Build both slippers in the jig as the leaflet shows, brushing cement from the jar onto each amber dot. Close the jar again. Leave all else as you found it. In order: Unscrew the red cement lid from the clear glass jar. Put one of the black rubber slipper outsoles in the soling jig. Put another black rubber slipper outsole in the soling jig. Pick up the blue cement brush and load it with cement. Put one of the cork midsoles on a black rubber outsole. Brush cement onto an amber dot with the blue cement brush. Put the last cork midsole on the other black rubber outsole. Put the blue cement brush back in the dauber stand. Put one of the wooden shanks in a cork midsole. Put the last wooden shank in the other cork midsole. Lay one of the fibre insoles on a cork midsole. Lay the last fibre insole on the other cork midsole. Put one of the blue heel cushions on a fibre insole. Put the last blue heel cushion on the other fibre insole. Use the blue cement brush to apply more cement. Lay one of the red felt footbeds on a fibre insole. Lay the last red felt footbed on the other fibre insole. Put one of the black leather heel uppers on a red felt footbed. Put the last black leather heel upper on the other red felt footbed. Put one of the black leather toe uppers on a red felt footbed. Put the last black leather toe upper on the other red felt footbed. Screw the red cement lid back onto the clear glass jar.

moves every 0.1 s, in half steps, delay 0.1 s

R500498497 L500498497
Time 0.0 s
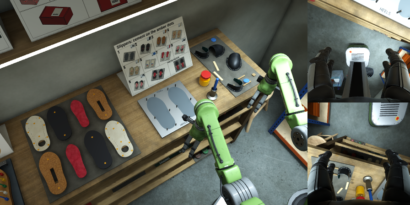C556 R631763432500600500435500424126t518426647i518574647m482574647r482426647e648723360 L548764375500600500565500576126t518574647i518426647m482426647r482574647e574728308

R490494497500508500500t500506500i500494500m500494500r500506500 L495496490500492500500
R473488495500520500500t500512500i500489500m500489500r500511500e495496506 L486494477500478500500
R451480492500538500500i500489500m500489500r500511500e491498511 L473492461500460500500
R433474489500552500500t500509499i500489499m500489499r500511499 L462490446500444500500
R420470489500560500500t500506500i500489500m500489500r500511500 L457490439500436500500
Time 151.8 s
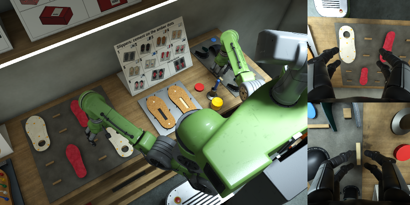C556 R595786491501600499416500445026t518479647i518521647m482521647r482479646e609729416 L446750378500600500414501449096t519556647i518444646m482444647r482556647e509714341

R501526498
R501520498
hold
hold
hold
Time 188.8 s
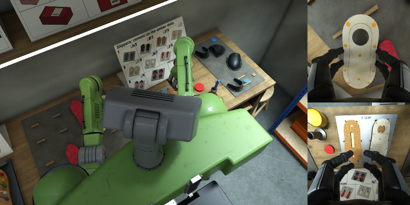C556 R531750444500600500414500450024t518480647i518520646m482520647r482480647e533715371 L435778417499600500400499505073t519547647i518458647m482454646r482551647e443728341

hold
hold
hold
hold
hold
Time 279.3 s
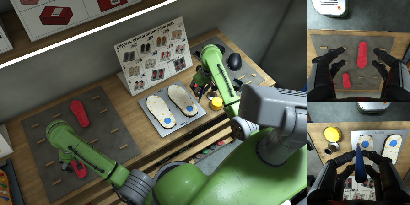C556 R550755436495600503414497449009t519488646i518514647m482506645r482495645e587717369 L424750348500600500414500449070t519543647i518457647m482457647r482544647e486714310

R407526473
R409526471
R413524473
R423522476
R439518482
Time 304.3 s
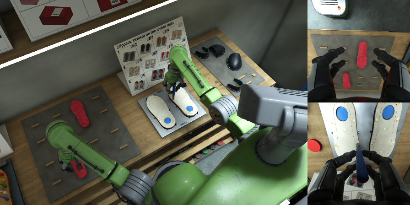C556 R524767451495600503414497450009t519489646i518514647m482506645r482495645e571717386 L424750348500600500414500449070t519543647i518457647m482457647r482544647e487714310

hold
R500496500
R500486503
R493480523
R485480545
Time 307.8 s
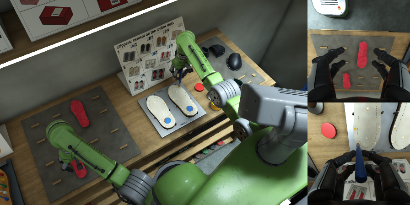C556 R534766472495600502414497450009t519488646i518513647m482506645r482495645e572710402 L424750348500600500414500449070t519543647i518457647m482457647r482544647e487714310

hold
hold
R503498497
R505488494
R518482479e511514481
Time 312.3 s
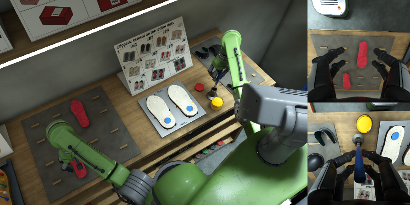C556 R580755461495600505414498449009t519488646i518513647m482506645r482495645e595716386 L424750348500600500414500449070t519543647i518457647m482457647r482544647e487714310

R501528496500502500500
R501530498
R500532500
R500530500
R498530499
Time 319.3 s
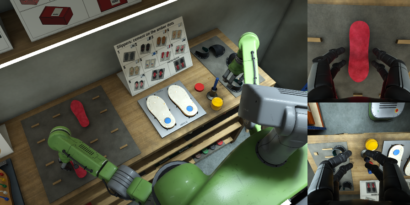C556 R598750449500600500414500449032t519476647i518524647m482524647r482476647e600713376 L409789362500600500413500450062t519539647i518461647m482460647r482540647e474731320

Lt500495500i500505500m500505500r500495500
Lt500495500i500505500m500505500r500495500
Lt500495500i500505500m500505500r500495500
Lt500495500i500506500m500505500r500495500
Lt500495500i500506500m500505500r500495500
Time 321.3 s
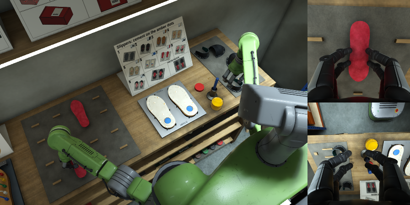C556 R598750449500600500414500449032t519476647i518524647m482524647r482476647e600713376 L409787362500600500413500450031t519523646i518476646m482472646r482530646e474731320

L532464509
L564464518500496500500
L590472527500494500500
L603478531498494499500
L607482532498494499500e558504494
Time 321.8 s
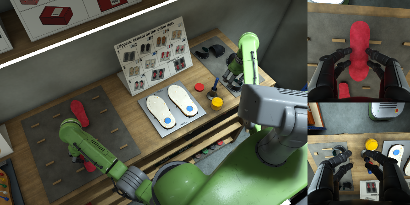C556 R598750449500600500414500449032t519476647i518524647m482524647r482476647e600713376 L423779367499600500415499447031t519523646i518476646m482472646r482530646e482731319

L607488532498494499500
L606492533500492497500
L606494533500492497500
L607492532500494497500
L607494532501494498500
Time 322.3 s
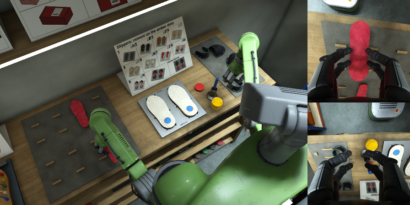C556 R598750449500600500414500449032t519476647i518524647m482524647r482476647e600713376 L451776376499600500419499442031t519523646i518476646m482472646r482530646e496734317

R501498498 L607496532501494498500
L607496532500494497500
L607496532500494497500
L606498533498494499500
L605498532500492500500
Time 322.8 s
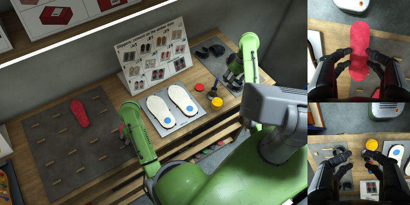C556 R598750449500600500414500449032t519476647i518524647m482524647r482476647e600712376 L482775386499600499422499437031t519523646i518476646m482472646r482530646e507736317

L599496529501492498500
L590498524
L571498519500496497500
L549498513
L526498507501498498500
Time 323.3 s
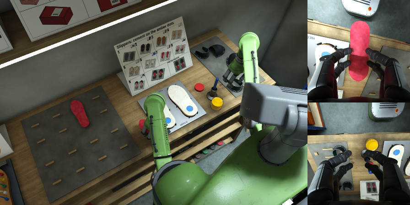C556 R598750449500600500414500449032t519476647i518524647m482524647r482476647e600712376 L503775392499600499426499433031t519523646i518476646m482472646r482530646e512737320

hold
hold
hold
hold
hold
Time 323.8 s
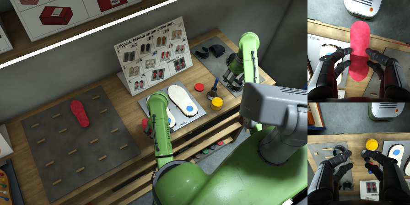C556 R598750449500600500414500449032t519476647i518524647m482524647r482476647e600712376 L504775393500600500426499433031t519523646i518476646m482472646r482530646e513737320

L497500497
hold
hold
hold
L500500497 B503500496
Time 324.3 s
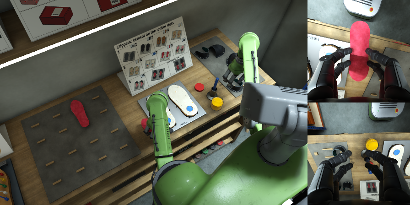C556 R598750449500600500414500449032t519476647i518524647m482524647r482476647e600712376 L504775393500600500426500433031t519523646i518476646m482472646r482530646e513737320

B513501486
B526501473
B538501461
B544501454
B545501453
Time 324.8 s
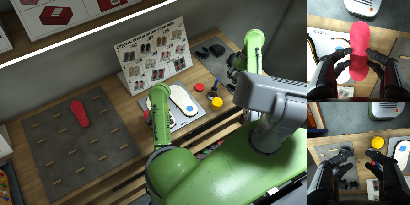C556 R606750457500600500409500459032t519476647i518524647m482524647r482476647e601713385 L506775411500600500419500441031t519523646i518476646m482472646r482530646e508737339

B540500458
B530500468
B516500483
hold
hold
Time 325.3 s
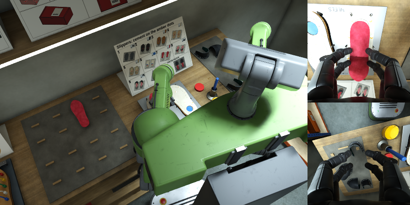C556 R615750465500600500405499468032t519476647i518524647m482524647r482476647e602712392 L511775429499600500414499449031t519523646i518476646m482472646r482530646e505737355

hold
hold
hold
hold
hold
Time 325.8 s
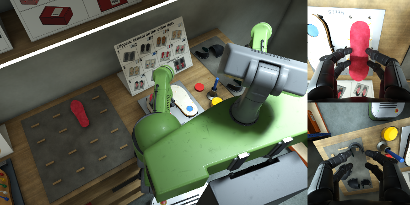C556 R614750465500600500405500467032t519476647i518524647m482524647r482476647e602712393 L510775428500600500414499449031t519523646i518476646m482472646r482530646e505737355

hold
hold
hold
L498510496
L497522495
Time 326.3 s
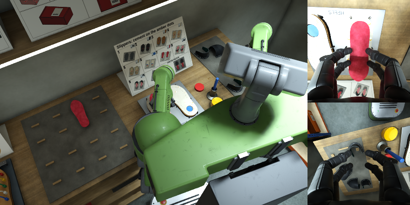C556 R615750464500600500405500467032t519476647i518524647m482524647r482476647e602712393 L511776427500600500414500449031t519523646i518476646m482472646r482530646e505738355

L497522495501500498500
L498516496e498504493
L500508497e500498497
Le500498500
L500500497
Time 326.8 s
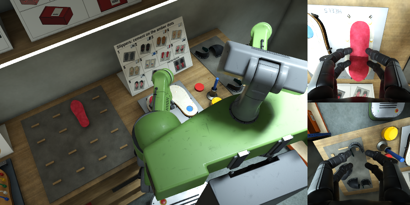C556 R614750464500600500405500467032t519476647i518524647m482524647r482476647e602712392 L511780427500600500414500449031t519523646i518476646m482472646r482530646e505739353

hold
hold
hold
hold
L500502497500502500500
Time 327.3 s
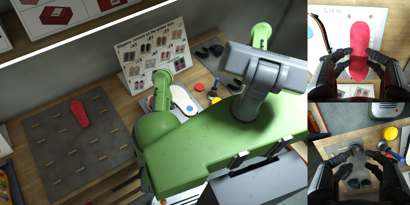C556 R614750464500600500405500467032t519476647i518524647m482524647r482476647e602712392 L511780427500600500414500449031t519523646i518476646m482472646r482530646e505739353

L498508499
L500510500
L498510499
L500508497500500500500
L500506497
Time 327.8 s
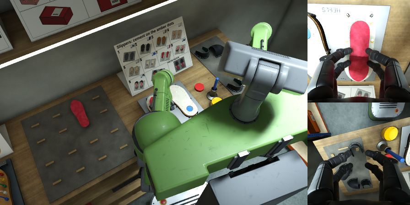C556 R614750464500600500405500467032t519476647i518524647m482524647r482476647e602712392 L511782427500600500414500450031t519523646i518476646m482472646r482530646e505740353

L500504497
L498504499
L498504499
L498504499
L500504497
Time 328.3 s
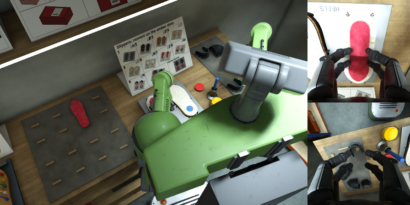C556 R615750464500600500405500467032t519476647i518524647m482524647r482476647e602712392 L511784427500600500414500450031t519523646i518476646m482472646r482530646e505741353

L500504497
L500506497
L498508496
L498500499
hold
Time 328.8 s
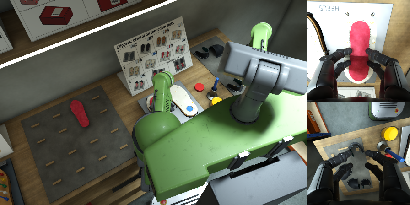C556 R615750464500600500405500467032t519476647i518524647m482524647r482476647e602712393 L511784427500600500414500450031t519523645i518476646m482472646r482530646e505741353

hold
hold
hold
hold
L498500496m500515496r500483496
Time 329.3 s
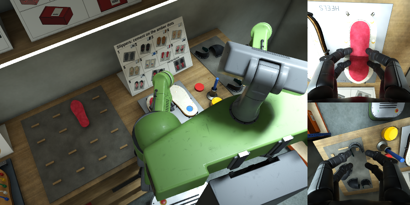C556 R615750464500600500405500467032t519476647i518524647m482524647r482476647e602712393 L511784428500600500414500450031t519523645i518476646m482472646r482530646e505741353

Lt500498500i500507498m500508498r500489498
Lt500510501i500492500m500495500r500503500
Lt500519501i500482500m500486500r500512500
Lt500519501i500479500m500484500r500514500
Li500485500r500513500
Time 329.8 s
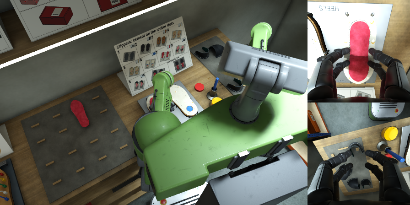C556 R615750464500600500405500467032t519476647i518524647m482524647r482476647e602712392 L511784427500600500414500450060t519539647i518463646m482462646r482538647e505741353

Li500494500m500494500r500505500
hold
L498496499
L500488497
L497480497
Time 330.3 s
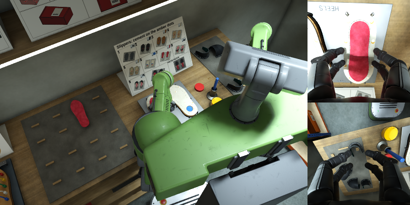C556 R614750464500600500405500467032t519476647i518524647m482524647r482476647e602712392 L510783427500600500414500450070t519543647i518457646m482457646r482543647e505741353

L487470497
L470462498
L439462498
L411466500
L396474498
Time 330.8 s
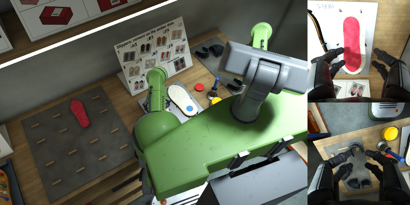C556 R615750464500600500405500467032t519476647i518524647m482524647r482476647e602712393 L499775427500600500414500450070t519543647i518457646m482457646r482543647e502736354

L393480498
L392482497
L392484497
L395488497
L393488498
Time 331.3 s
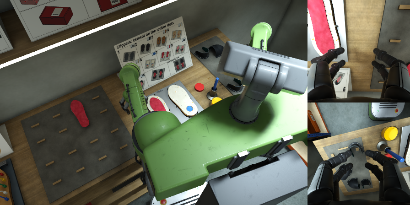C556 R614750464500600500405500467032t519476647i518524647m482524647r482476647e602712392 L471770427501600500414501450070t519543647i518457646m482457646r482543647e493731357

L393488498
L392490497
L392492497
L392494497
L393496498
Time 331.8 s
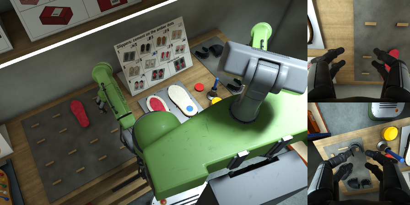C556 R614750464500600500405500467032t519476647i518524647m482524647r482476647e602712392 L445769427501600500414501450070t519543647i518457646m482457646r482543647e483728362

L393498498
L393500498
Re500502503 L395502499e441462523
L395508499
L401516499
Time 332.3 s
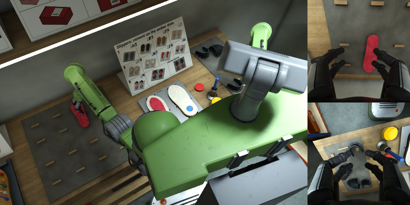C556 R614750464500600500405500468032t519476647i518524647m482524647r482476647e602712392 L414769427501600499413501450070t519543647i518457646m482457646r482543647e464719370

L430526498
L464528498
L489524498
L498516499
L503508500
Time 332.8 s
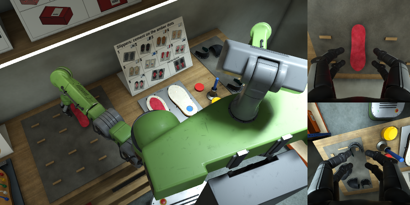C556 R614750464500600500405500467032t519476647i518524647m482524647r482476647e602713392 L403776426501600500413500450070t519543647i518457646m482457646r482543647e458718372

L503504500
L503502500
hold
hold
hold
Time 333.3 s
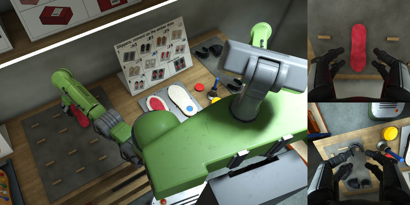C556 R614750464500600500405500467032t519476647i518524647m482524647r482476647e602713392 L403777427500600500414500450070t519543647i518457646m482457646r482543647e458718372

hold
hold
L503498497
hold
L503496497
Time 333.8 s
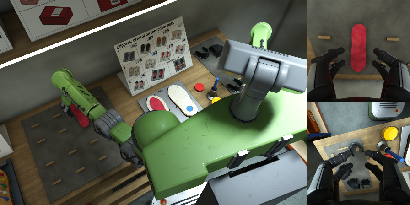C556 R614750464500600500405500467032t519476647i518524647m482524647r482476647e602713392 L404777427500600500414500450070t519543647i518457646m482457646r482543647e458719372

hold
L501498498
hold
L501504498
L501512498
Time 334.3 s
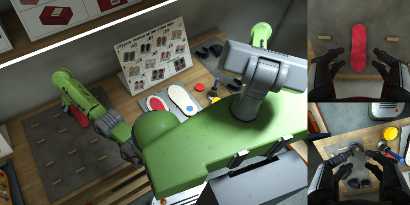C556 R614750464500600500405500467032t519476647i518524647m482524647r482476647e602713392 L404777427500600500414500450070t519543647i518457646m482457646r482543647e458719372

L502522501
L500532503
L500538503
L501538498
L501530498
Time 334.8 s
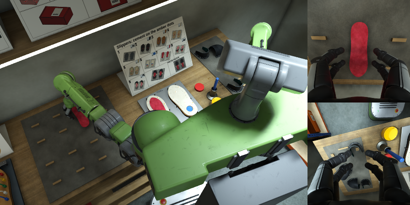C556 R614750464500600500405500467032t519476647i518524647m482524647r482476647e602713392 L404785427500600500414500450070t519543647i518457646m482457646r482543647e458721373

L501522498
L503514497
L503506497
hold
hold
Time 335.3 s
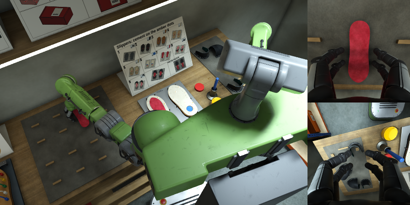C556 R614750464500600500405500467032t519476647i518524647m482524647r482476647e602713392 L404789427500600500414500450070t519543647i518457646m482457646r482543647e458722373

Lt500497500i500503500m500503500r500497500
Lt500495500i500505500m500505500r500495500
Li500505500m500505500r500495500
Lt500495500i500505500m500505500r500495500
Lt500495500i500505500m500505500r500495500
